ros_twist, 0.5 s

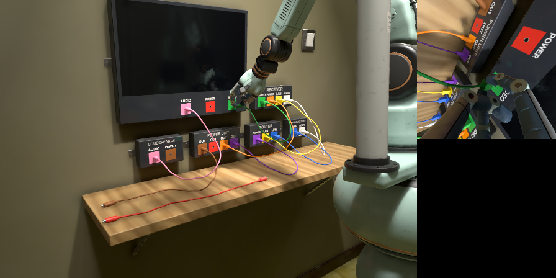R 517 40 1045, 68 2 -73, 73 -3 68, 23, tips 0 28 102, 15 -1 145, -15 0 145. Base. Camera -368 763 1171, 81 -54 -22, -56 -83 -1

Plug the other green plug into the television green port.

twist: {linear: {x: 0.016, y: -0.001, z: 0.005}, angular: {x: -0.02, y: 0.00, z: -0.02}}
gripper: {position: 0.009}
thumb: {thumb_x: 0.000, thumb_y: 0.000, thumb_z: 0.000}
index: {index_x: 0.000, index_y: 0.000, index_z: 0.000}
middle: {middle_x: 0.000, middle_y: 0.000, middle_z: 0.000}
cmd_vel: {linear: {x: 0.000, y: 0.000}, angular: {z: 0.000}}
